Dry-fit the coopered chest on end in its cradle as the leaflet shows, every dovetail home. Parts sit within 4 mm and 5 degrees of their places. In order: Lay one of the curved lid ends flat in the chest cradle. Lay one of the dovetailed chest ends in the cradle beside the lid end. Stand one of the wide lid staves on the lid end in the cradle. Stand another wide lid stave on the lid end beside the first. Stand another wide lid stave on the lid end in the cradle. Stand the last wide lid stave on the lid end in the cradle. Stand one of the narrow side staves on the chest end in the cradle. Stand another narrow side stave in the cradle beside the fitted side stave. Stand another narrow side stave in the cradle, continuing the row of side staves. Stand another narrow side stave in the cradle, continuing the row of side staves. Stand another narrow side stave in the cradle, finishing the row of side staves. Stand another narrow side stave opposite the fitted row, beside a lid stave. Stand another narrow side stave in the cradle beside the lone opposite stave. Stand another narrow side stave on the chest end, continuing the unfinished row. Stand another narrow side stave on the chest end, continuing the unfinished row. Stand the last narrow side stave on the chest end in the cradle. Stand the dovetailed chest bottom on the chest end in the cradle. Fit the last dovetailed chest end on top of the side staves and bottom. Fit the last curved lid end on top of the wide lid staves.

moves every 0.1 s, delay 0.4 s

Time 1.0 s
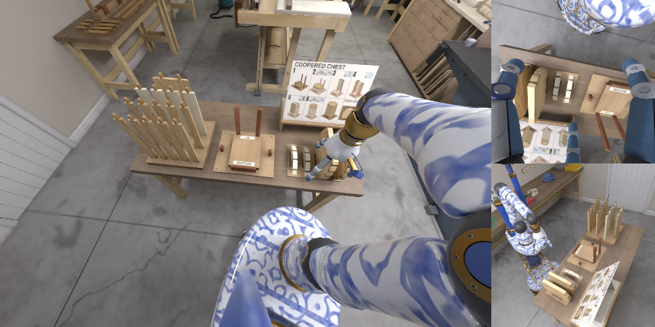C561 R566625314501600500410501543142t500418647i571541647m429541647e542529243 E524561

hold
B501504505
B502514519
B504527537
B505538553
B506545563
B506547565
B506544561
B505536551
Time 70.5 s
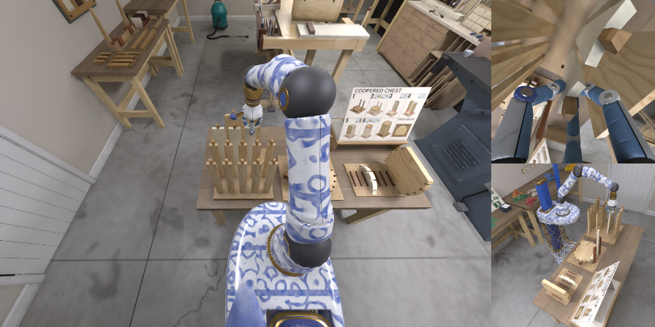C559 R506645386500600501502499600013t500479647i508505648m488507647e525549313 E500558

Rt500503499i495496497m504497497
R500499500t500510496i487492492m511493492
R500495500t500516493i480489486m518489487
R500491500t500518492i478488484m520489486
R500487500i479488484m520489486
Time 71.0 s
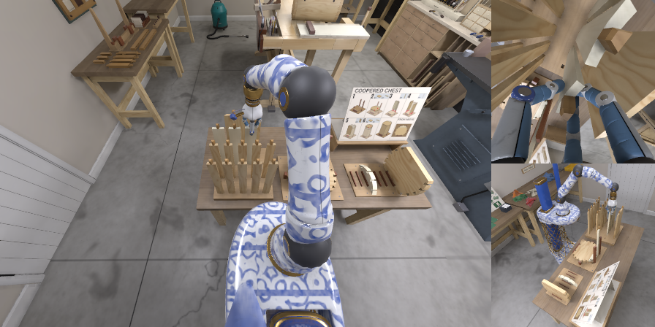C559 R506645386500600501502499600010t500477647i506503648m492505648e525549313 E500558

R500485500
R500483500
R500483500
R500484500
R500486500
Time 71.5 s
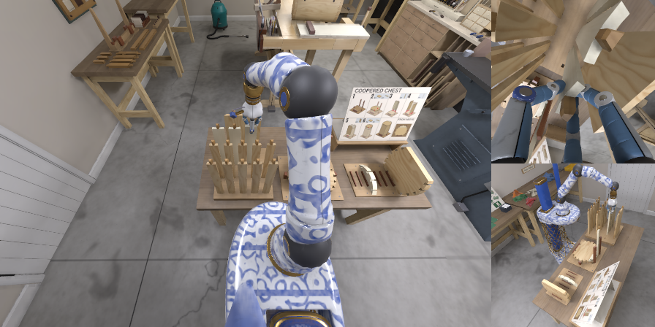C559 R506641386500600501502499600006t500479647i504503647m493504646e525548312 E500558

R500489500
R500493500
hold
R500499500
hold
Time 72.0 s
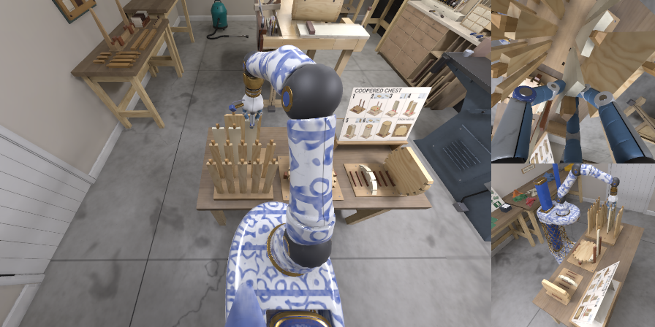C559 R506634386500600501502499600006t500479647i504503647m493504646e525546310 E500558

hold
R503499499500502500500
R507498499500506500500
R512497499500512500500
R518496499500517500500
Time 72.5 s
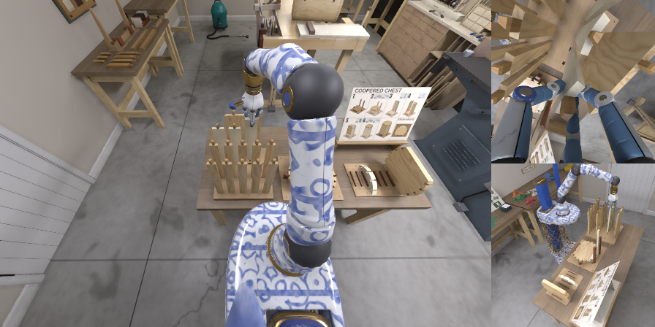C559 R506632386500600501502499600006t500479647i504503647m493504646e525546310 E500558

R525495499500524500500
R532493499500531500500
R538492498500537500500
R541492497500541500500
R542491496500543500500
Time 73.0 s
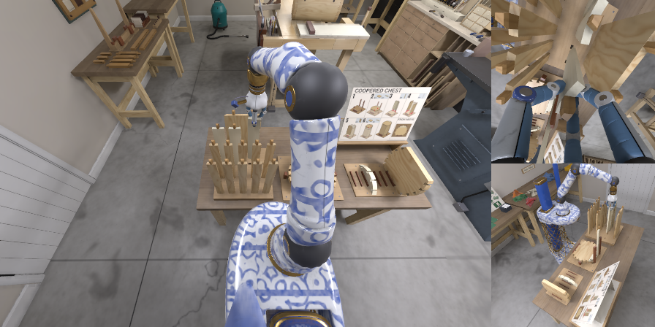C559 R512631386500600501522499598006t500479647i504503647m493504646e527545308 E500558

R543492495500544500500
R542493491500544500500
R540494487500544500500
R538496482500544500500
R536497478500544500500
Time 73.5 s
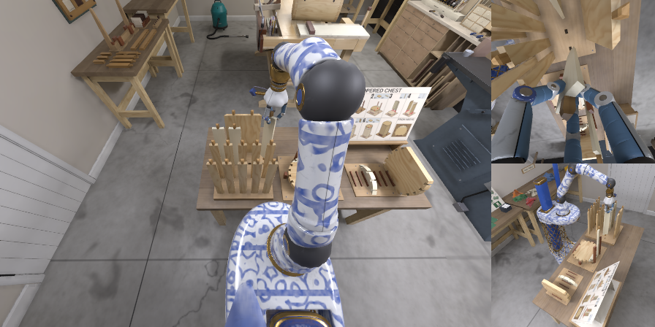C559 R533627384501600501581499559006t500479647i504503647m493504646e531542304 E500558

R535499474500545500500
R534499474500545501500
R536499478499544501500
R540499484499544500500
R543500494499544500500
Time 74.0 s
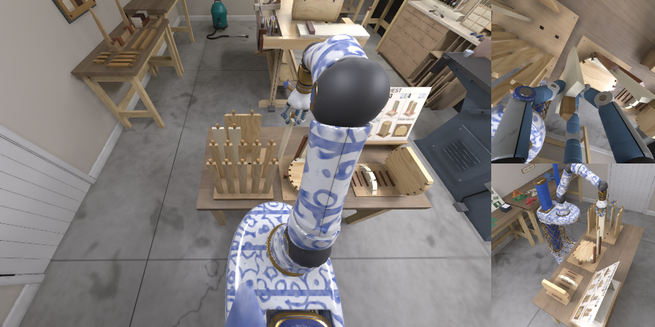C559 R553625375501600501598500482006t500479647i504503647m493504646e534538297 E500558

R546500502500543500500
R550500511500543500500
R551499518500541500500
R547499524500537500500
R540500526500531500500
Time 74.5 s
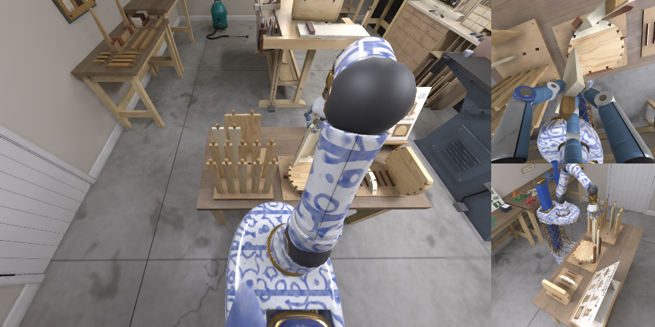C559 R574625366500600501554501416006t500479647i504503647m493504646e538538298 E500558

R529501523500524500500
R520502519501517500500
R511502514501510500500
R504502510
R500503506501501499500
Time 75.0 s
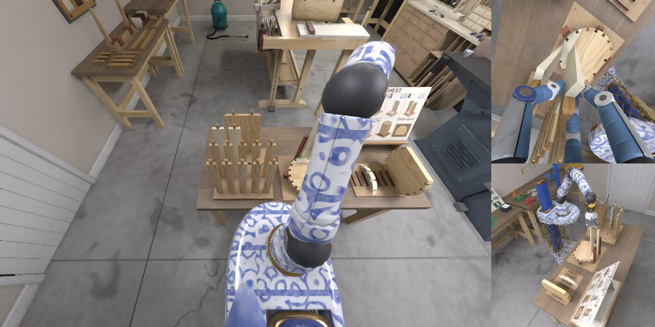C559 R598625376500600500490500400006t500479647i504503647m493504646e546551315 E500558

R500503501
R500502499
R500502499
hold
hold
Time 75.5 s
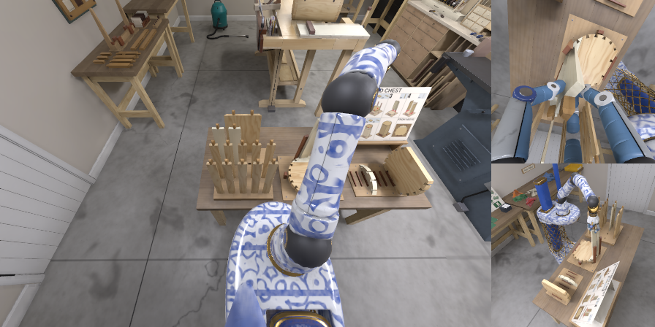C559 R602627382500600501477501403006t500479647i504503647m493504646e549555319 E500558

hold
hold
R499500501
R498501502
R497501502500501501500
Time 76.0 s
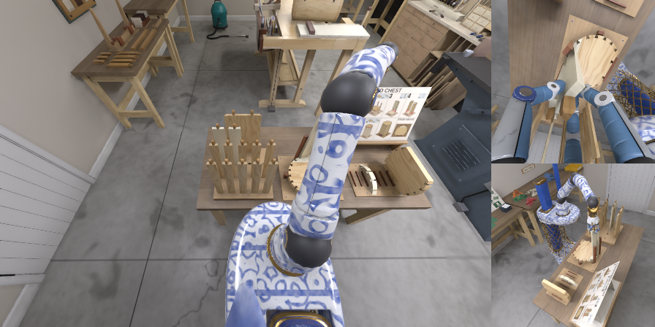C559 R602628381501600501477502403006t500479647i504503647m493504646e549555319 E500558

R497501502
R497501501500500500500
R498502501
R498502501
R499502501
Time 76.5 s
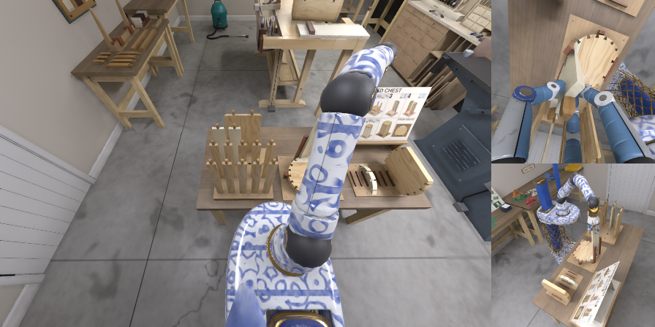C559 R601628382500600502477501403006t500479647i504503647m493504646e549555319 E500558

R500502500
hold
R500500500
hold
hold
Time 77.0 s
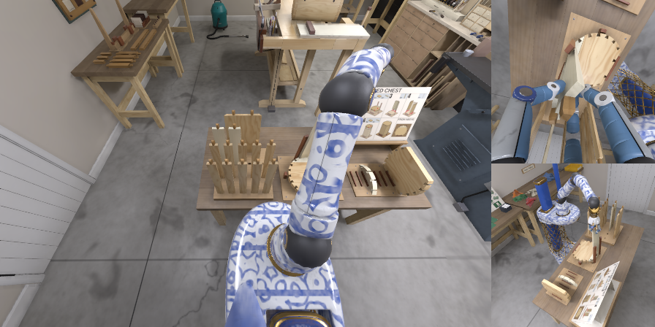C559 R600629383500600501477501403006t500479647i504503647m493504646e548556320 E500558

hold
R500500501
R500501501
R501501501
R501502500
R500502500
R499503500
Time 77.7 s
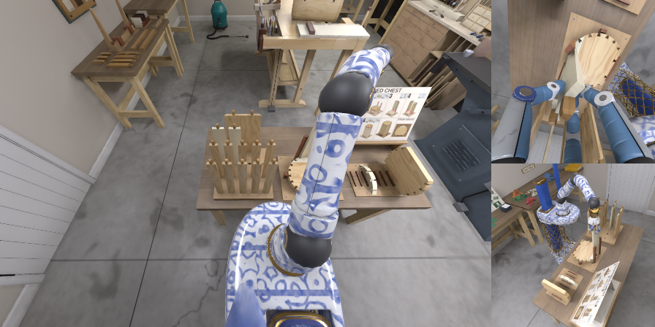C559 R600630383500600501477501403006t500479647i504503647m493504646e548556320 E500558

R499504500
R500507501
R500509501
R499510502
R499509502
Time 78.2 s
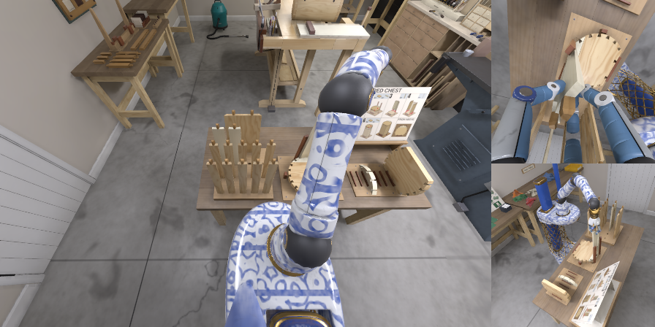C559 R600631383500600501477501403006t500479647i504503647m493504646e548556320 E500558

R499510502
R499508502
R499505502
R500502501
hold
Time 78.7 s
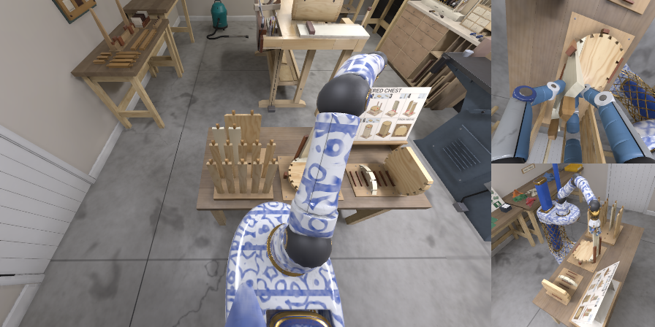C559 R600636384500600502477502403006t500479646i504502647m493503646e548558322 E500558

hold
Ri480488485
Rt500509495i491494491m509495492
Rt500495499i512506499m490506499
Rt500485500i526515500m476514501
Rt500483501i527515501m475514502
Ri522512501
Rt500495500i511506500
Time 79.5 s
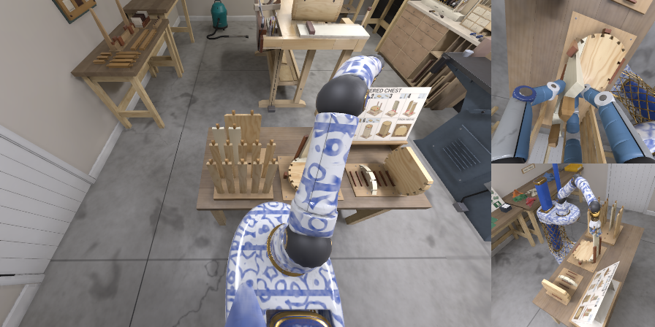C559 R600637385500600502477502403008t500479646i505503645m493505645e548558322 E500558

Ri504502500m497502500
hold
R500499500
hold
R500499500
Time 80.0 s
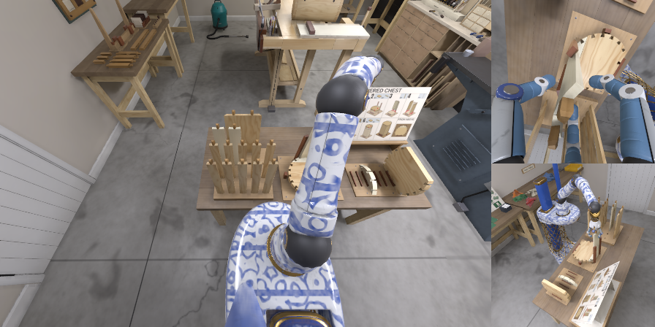C559 R600638385500600501477501403058t500462646i532518646m468518647e548558322 E500558

R500497500
R500488499
R500475499
R499459499
R495450500500496500500
R476462500500479500500
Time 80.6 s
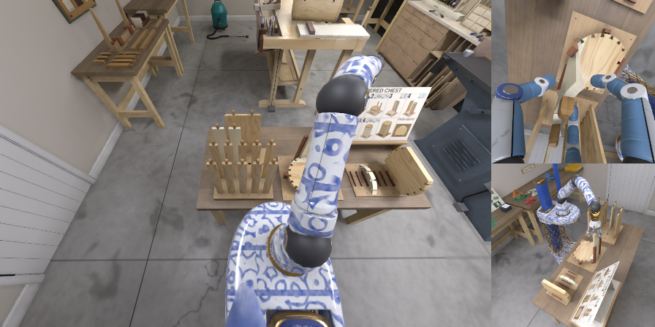C559 R600635384500600502477502403058t500463646i532518646m468518647e548558322 E500558

R455482499500462500500
R443496499500453500500
R442501499500451500500
R443502500500451500500
R442502500500451500500
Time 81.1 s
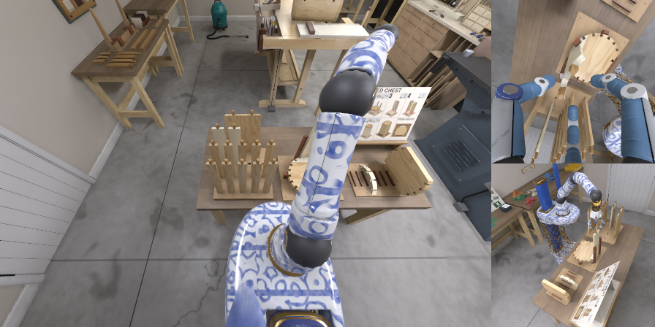C559 R587617385500600502514502401058t500463646i532518646m468519647e544551316 E500558

R442502499500451500500
R443502499500451500500
R443501500500451500500
R443501500500452500500
R442502499500451500500
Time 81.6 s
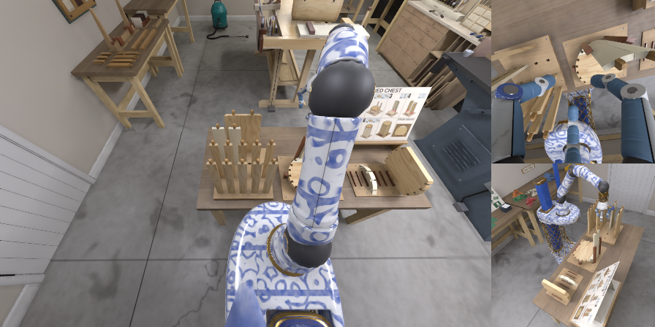C559 R560618385499600501582501442058t500463646i532518646m468519647e535544307 E500558

R443502499500451500500
R443501500500451500500
R443502500500451501500
R443503500500452501500
R444505499501452500500
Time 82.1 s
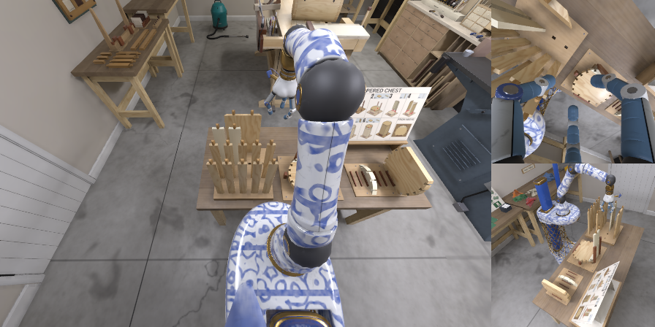C559 R529619386500600500596500528058t500463646i532518646m468519647e528543305 E500558

R447509499501453500500
R451512500500456500500
R461512500500465500500
R474510500500476501500
R487505499500488501500
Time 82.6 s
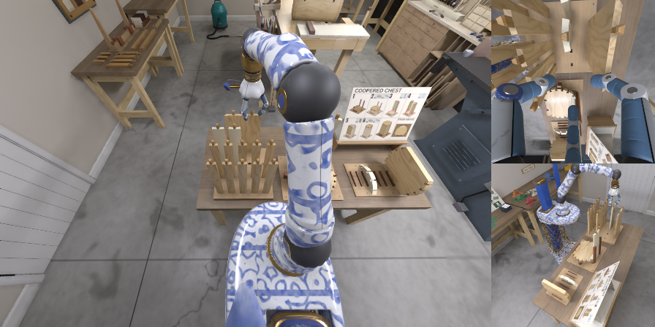C559 R500621386500600500539500592058t500463646i532518646m468519647e521546308 E500558

R496501500500496500500
hold
hold
hold
hold
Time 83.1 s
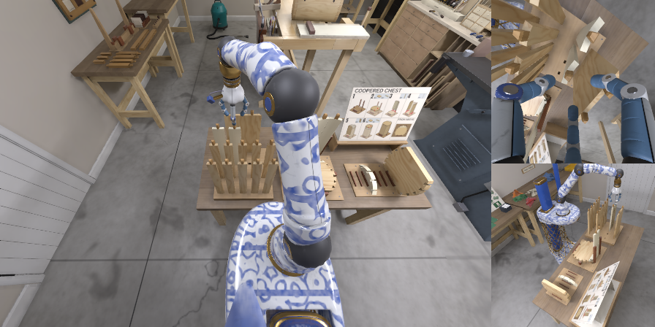C559 R487626386501600500501500600058t500463646i532518646m468519647e517549312 E500558

R501512500t500504500i496498500m505497500
R501524500
R501533500500500501500t500504500
R500536500t500504500i496498500m505497500
R500534500501501501500t500504500i496498500m505497500
R500527500t500504500i496498500
R500515500t500504500i496498500m505497499
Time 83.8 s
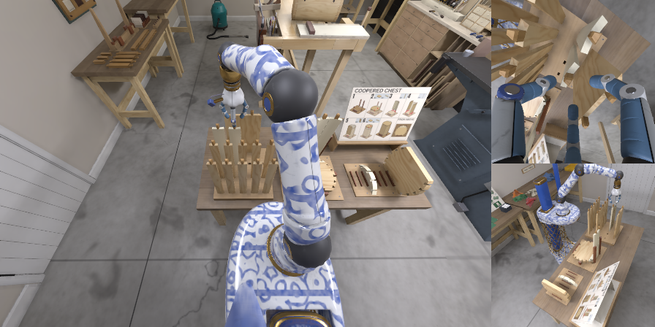C559 R487634386500600500502500600050t500466646i529517646m472516647e517551313 E500558

Rt500504501i496498501m505497500
Rt500504500i496498500
Rt500505500i496497500m504498500
Rt500505500i495497500m504497500
Rt500505500i496497500m504497500
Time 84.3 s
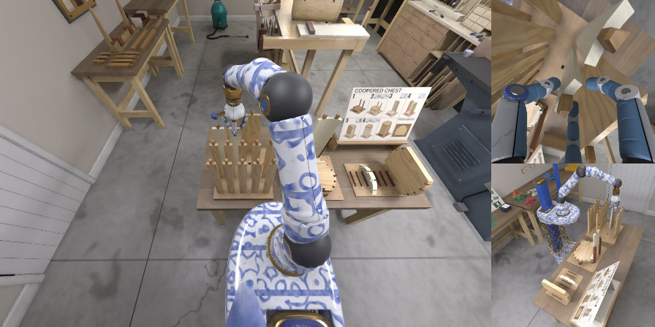C559 R487646386499600500502500600038t500472646i524514646m478513646e517553316 E500558

Rt500505500i496497500m504497500
Rt500505500i495497500m505498500
Rt500505500m505498500
Rt500499500i495498500m505497500
Ri495497500m505496500
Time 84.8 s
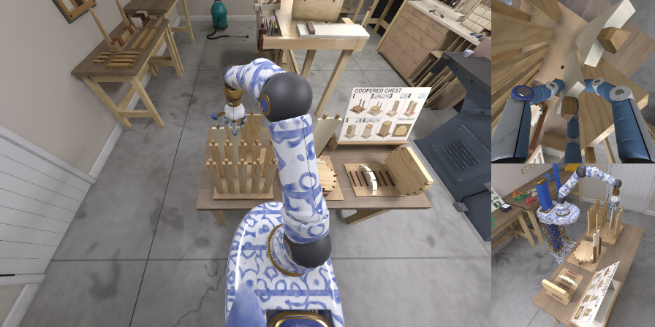C559 R487646387499600500502500600025t500479647i518511647m484509647e517553316 E500558

Rt500499499i495497499m505495499
Ri495497499m506496499
Ri495497500m506496499
Ri496497500m505496499
Ri496497500
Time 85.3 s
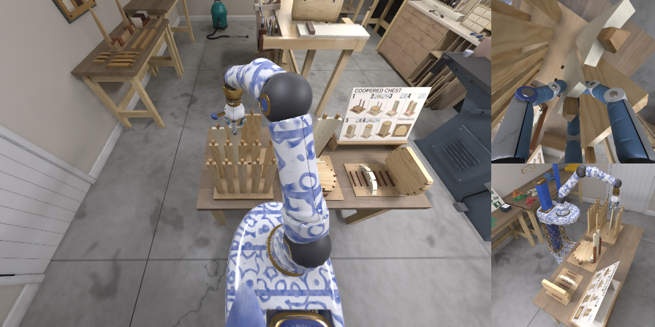C559 R487645387499600500502500600015t500479647i511507647m490506648e517553316 E500558

Ri498498499
Rt500508497i491495494m510493494
Rt500515494i484491489m517489488
Rt500518492i480488485m521487484
R501495500i481489486
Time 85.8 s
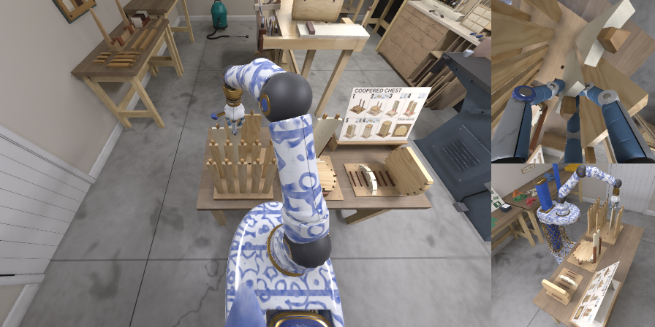C559 R487646387499600500502500600010t500478647i508505647m494504648e517553316 E500558

R501491500t500517492i481489486m521487484
R500487500
R500485500
R500483500
R500483499
R500484500
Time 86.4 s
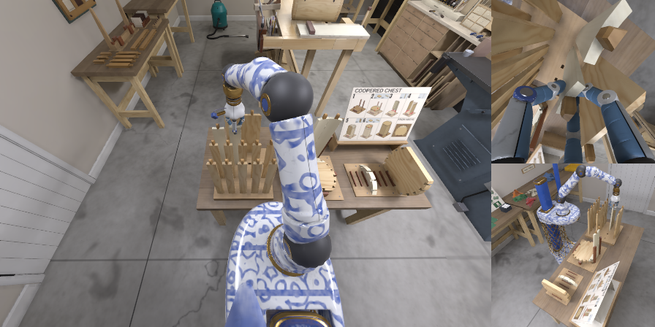C559 R487643387499600500502500600006t500480647i506503646m495504647e517552315 E500558

R500486500
R500489500
R500493500
R500496500
hold
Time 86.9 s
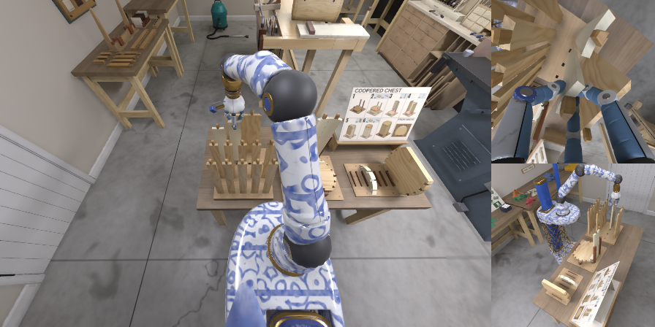C559 R487635387499600501502499600006t500480647i506503646m495504647e518550313 E500558

hold
hold
R504499499500497500500
R509499499500494500500
R517497499500489500500
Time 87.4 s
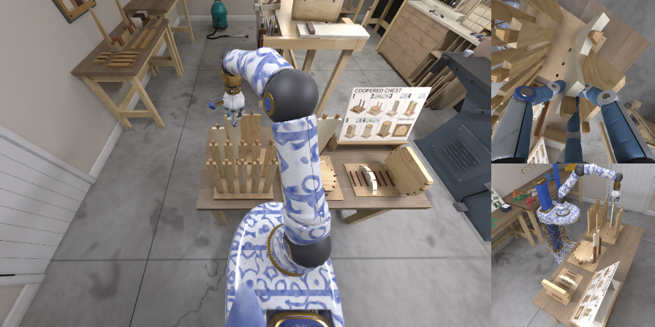C559 R487632387499600501502499600006t500480647i506503646m495504647e518550313 E500558

R526496500500483500500
R538494499500476500500
R547493499500470500500
R555492498500464499500
R560491497500460499500
